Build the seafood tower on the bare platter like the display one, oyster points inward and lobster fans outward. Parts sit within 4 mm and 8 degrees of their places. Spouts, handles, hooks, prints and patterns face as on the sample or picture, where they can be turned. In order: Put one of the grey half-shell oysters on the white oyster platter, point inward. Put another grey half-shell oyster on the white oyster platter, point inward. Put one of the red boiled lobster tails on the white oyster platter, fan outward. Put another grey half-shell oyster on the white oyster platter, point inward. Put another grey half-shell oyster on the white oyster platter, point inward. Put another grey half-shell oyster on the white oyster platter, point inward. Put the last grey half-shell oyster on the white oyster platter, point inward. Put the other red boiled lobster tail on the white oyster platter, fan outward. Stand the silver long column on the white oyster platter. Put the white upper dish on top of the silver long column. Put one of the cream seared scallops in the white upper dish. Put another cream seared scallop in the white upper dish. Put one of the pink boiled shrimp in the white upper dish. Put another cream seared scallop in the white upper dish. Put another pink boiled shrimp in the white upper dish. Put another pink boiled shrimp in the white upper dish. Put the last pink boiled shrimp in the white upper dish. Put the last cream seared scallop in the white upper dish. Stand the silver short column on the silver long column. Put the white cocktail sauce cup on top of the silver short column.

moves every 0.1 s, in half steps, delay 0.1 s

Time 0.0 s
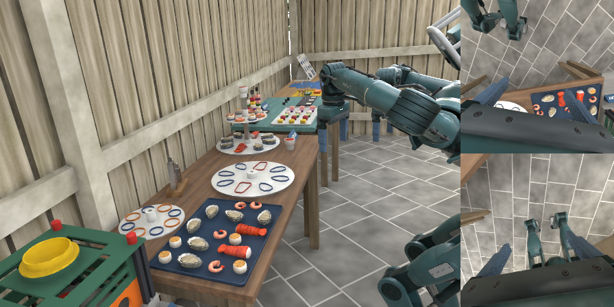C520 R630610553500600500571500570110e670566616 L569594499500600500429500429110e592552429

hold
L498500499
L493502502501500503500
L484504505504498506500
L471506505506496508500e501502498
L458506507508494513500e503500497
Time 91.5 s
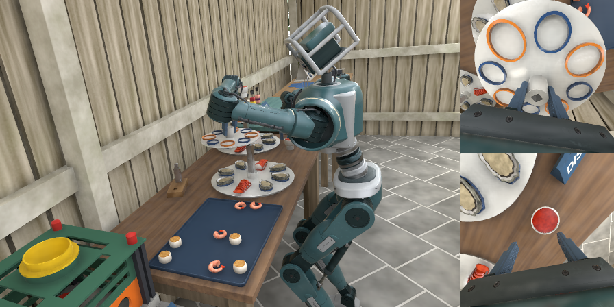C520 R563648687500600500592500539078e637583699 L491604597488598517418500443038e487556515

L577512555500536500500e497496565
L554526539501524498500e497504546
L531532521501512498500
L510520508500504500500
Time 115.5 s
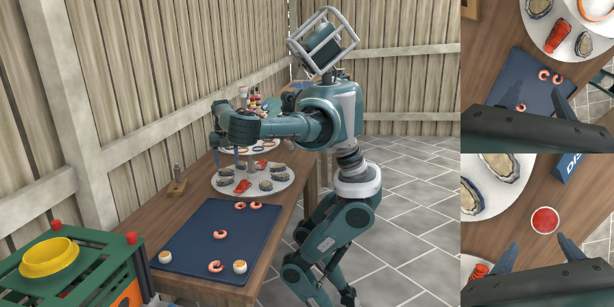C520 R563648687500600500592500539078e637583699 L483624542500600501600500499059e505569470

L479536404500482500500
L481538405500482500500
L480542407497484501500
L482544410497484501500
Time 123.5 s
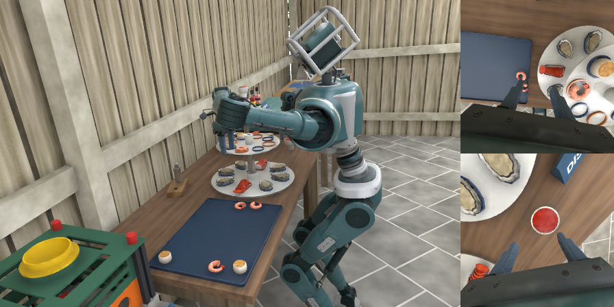C520 R563648687500600500592500539078e637583699 L482614558500600500547500588053e497560484

L451528414
L451530414500498500500
L450530416500496500500
L451532418
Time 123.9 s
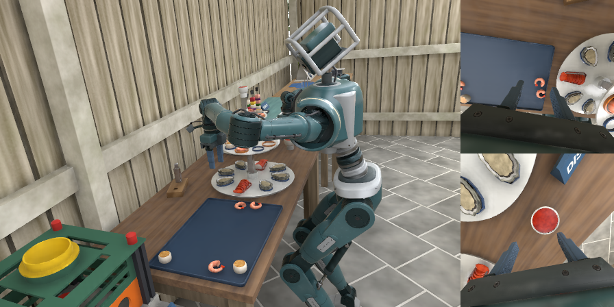C520 R563648687500600500592500539078e637583699 L473620541500600501546499589053e502567473

L450532416497498501500
L450532416497496501500e529520470
L452532417500496500500
L452532417
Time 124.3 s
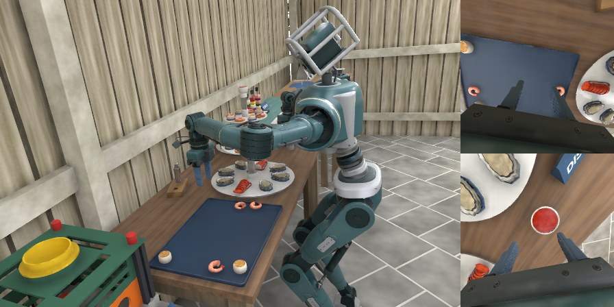C520 R563648687500600500592500539078e637583699 L461628520500600500543500590053e511575464

L450534416499498502500
L450534416499496502500
L450532416499496502500
L450534416499496502500
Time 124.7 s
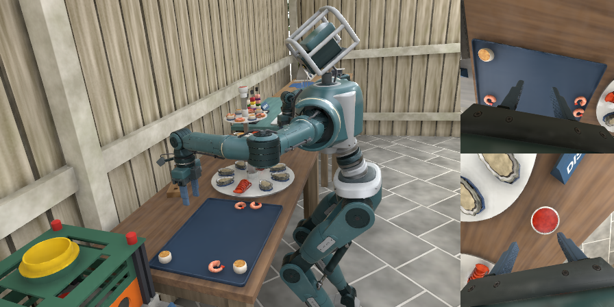C520 R563648687500600500592500539078e637583699 L450636501500600501541500591053e514579461

L451536418
L451538418500496500500
L451540420e480496516
L453544421499498502500
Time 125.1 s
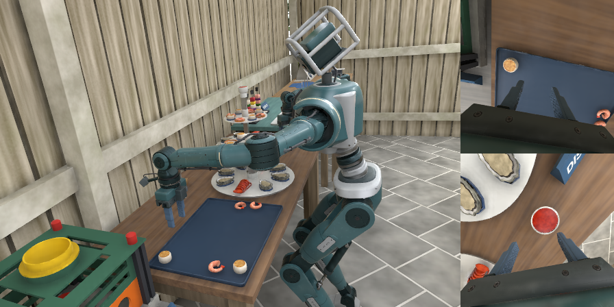C520 R563648687500600500592500539078e637583699 L439645482501600501539499592053e511579463

L456544429499498502500
L469542448
L480534470497498501500
L489520488
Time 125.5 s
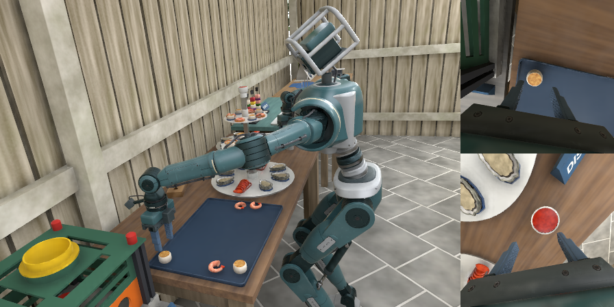C520 R563648687500600500592500539078e637583699 L432653470500600500537500593053e506581467

L495508496
hold
hold
hold
L501518503
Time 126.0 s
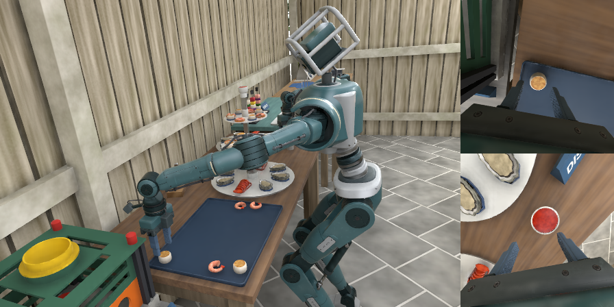C520 R563648687500600500592500539078e637583699 L432655469500600500537500593053e505581468

L501538503
L502542501
L500532500
L499516502
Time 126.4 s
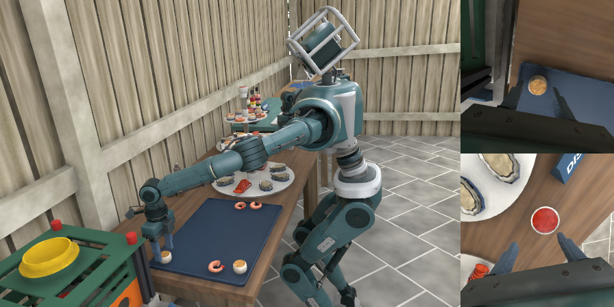C520 R563648687500600500592500539078e637583699 L432662469500600500537500593053e504584469

L499504502
L500500500
L500500500502500501483
hold
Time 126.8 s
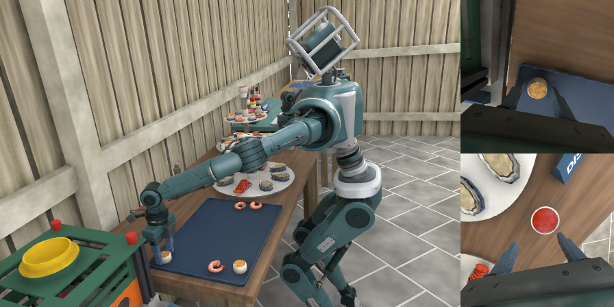C520 R563648687500600500592500539078e637583699 L432663469500600500537500593053e504584469

hold
hold
hold
hold
L506488506
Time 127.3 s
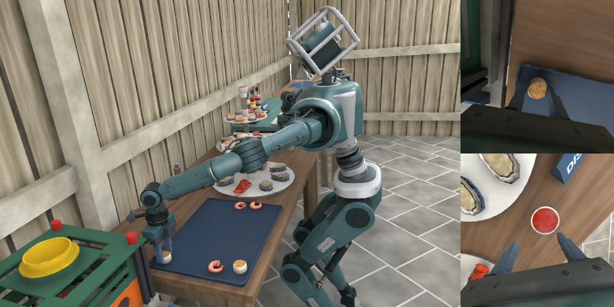C520 R563648687500600500592500539078e637583699 L432663469499600500537500593038e504584469

L513474517500498500497
L526460536500496500500
L540454556500494500500
L551452570500492500500
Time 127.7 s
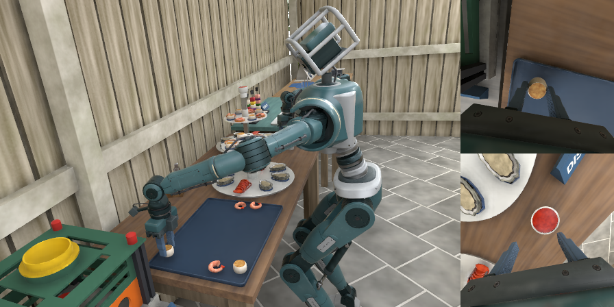C520 R563648687500600500592500539078e637583699 L436656475499600500535500594037e510582464

L556454573501492498500
L555456575501492498500
L556460578501492498500
L556462578501492498500
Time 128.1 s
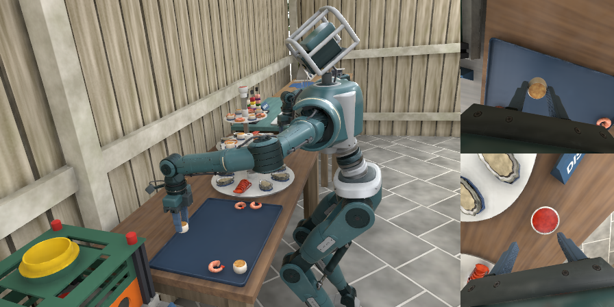C520 R563648687500600500592500539078e637583699 L448646492499600500529500596037e516581459

L556462578501492498500
L558462578501490498500e499488504
L558462578501490498500e491484508
L558464578501492498500e485482512
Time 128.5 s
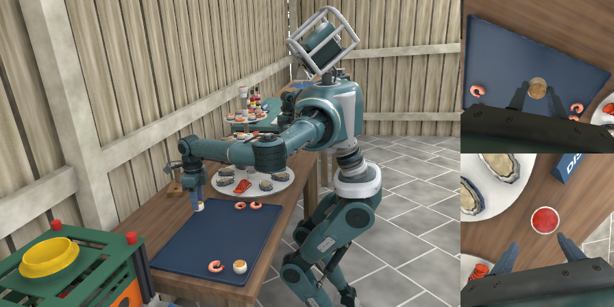C520 R563648687500600500592500539078e637583699 L461638509499600500522500597037e516579459

L558464578501492498500
L558462578501492498500
L556464578501492498500
L556464578500492500500
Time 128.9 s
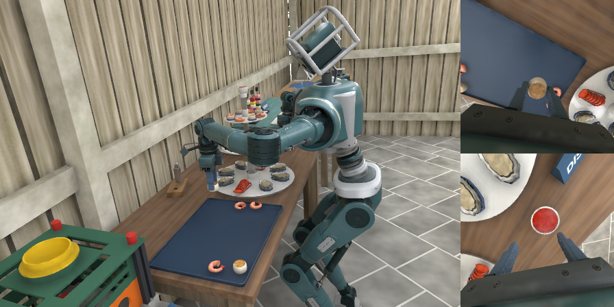C520 R563648687500600500592500539078e637583699 L473629527500600500516500599037e511575463

L556464578500492500500
L556464578501490498500
L556464578503490499500e464454551
L556464578503492499500e466448558
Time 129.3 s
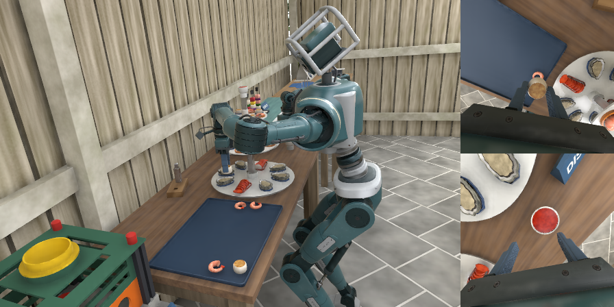C520 R563648687500600500592500539078e637583699 L486621545499600500510501600037e503566473

L558462578501492498500e465450566
L556464578501492498500e471446575
L556464578500492500500e476446578
L558466578500490500500e480448586
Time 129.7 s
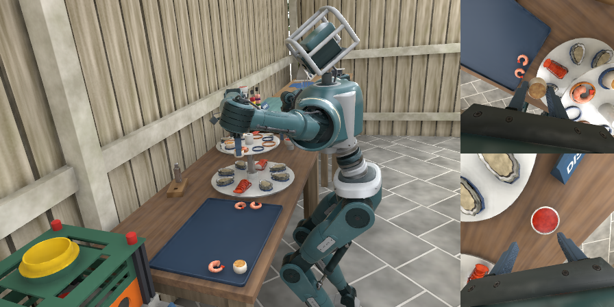C520 R563648687500600500592500539078e637583699 L497614560500600500504500600037e497557485

L558470580501490498500
L556482580503492499500
L555498575502492501500
L537516552500494500500
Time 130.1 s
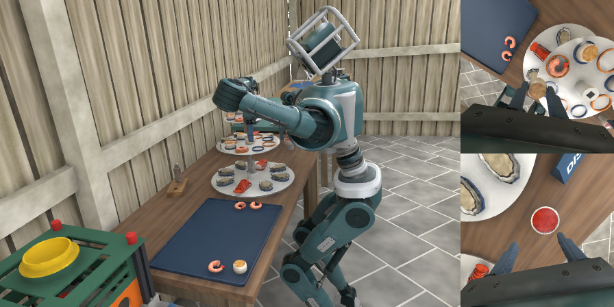C520 R563648687500600500592500539078e637583699 L511608580500600500497500600037e493545510

L520528528
L505522510
L501510503
hold
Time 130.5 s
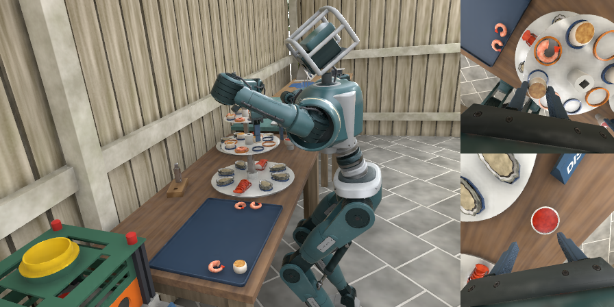C520 R563648687500600500592500539078e637583699 L515612586500600500495500600037e492545516

hold
hold
L500520500
L499536502
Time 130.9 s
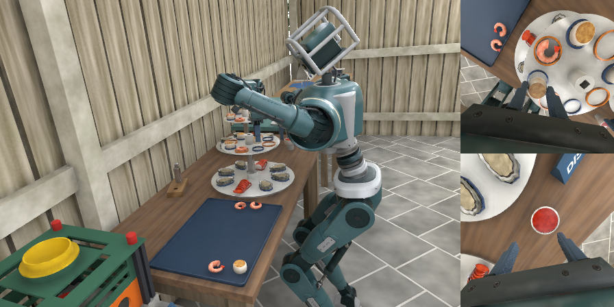C520 R563648687500600500592500539078e637583699 L515614586500600500495500600037e491546516

L499534502
L500524500
L500514500
L500506500500500500512
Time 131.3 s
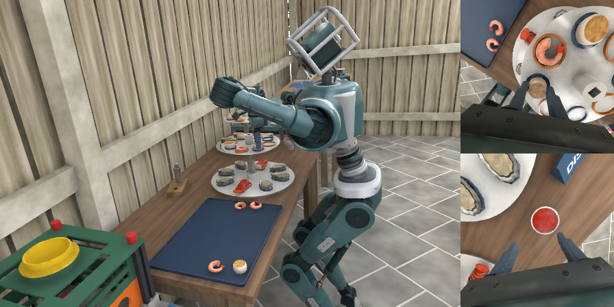C520 R563648687500600500592500539078e637583699 L515620586500600500495500600037e490548517

hold
hold
hold
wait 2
L500478500
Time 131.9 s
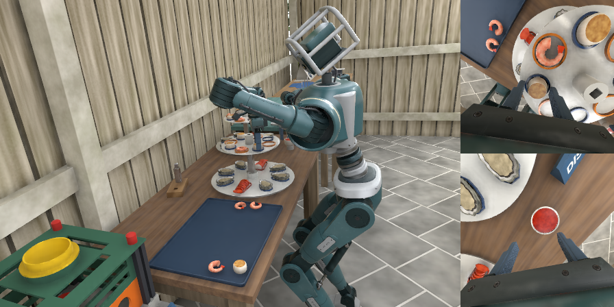C520 R563648687500600500592500539078e637583699 L515620586500600500495500600049e490548517

L498456493
L489452465502496501500e518484447
L478464434500492500510e518496413
L470492412500492500500e517520398
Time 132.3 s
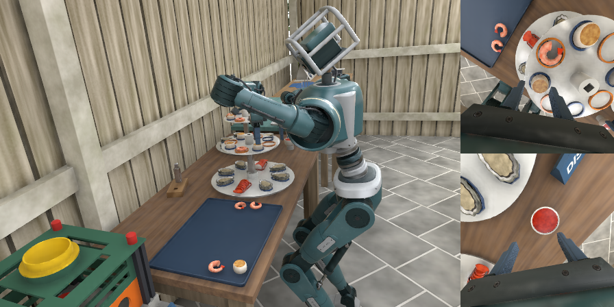C520 R563648687500600500592500539078e637583699 L514613583500600500494500600049e492546512

L468518405500492500500e520540391
L467532403500492500500e526552391
L469534403500492500500e535558394
L469534403498492499500
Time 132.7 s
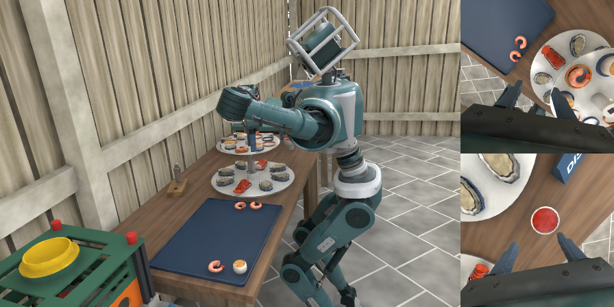C520 R563647687500600500592500539078e637583699 L507616560500600501487499599059e499557482

L468534405498490499500
L466534404500490500500
L466534404499492502500
L467534403497492501500
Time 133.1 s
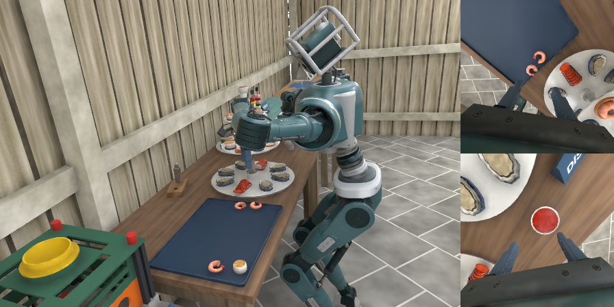C520 R563648687500600500592500539078e637583699 L500623538500600501480499598059e514574461

L467536403497492501500
L465534404497492501500
L465534404497490501500
L465534402499490502500e575554477
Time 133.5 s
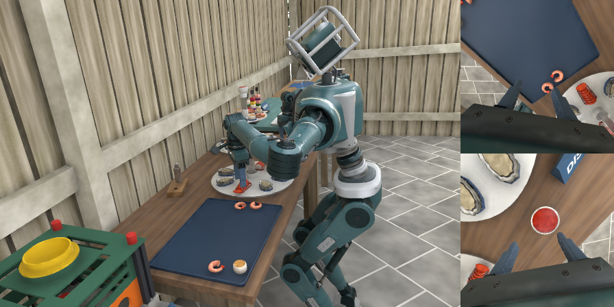C520 R563648687500600500592500539078e637583699 L494630519500600500474500597059e528585453

L465534402500492500500e566550484
L465534404500492500500e556538489
L465534404497492501500e544524494
L465532402497490501500e535518497
